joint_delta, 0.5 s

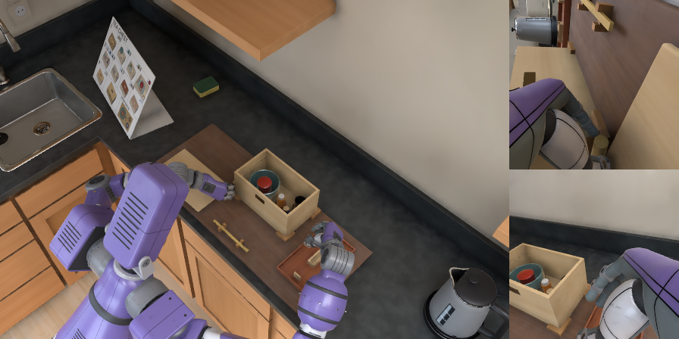R joints 119 67 -60 90 110 -73 27, 544 -257 235, -10 58 -81, 98 18 0, 34, tips 15 22 125, 23 71 125, 7 72 125, -10 40 66. L joints 69 51 -36 120 55 -57 -49, 568 153 37, 74 12 -66, -13 99 3, 16, tips 15 -25 125, 15 -68 126, 6 -43 74, -10 -40 66. Torso joints 382. Base. Camera -142 -720 1596, 43 44 -79, 72 -69 1

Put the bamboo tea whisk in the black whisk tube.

R500499500500500500500501t500500500r500500500 L502499499498504497500488t500492500i501508500m500500500r500500500 B500500500
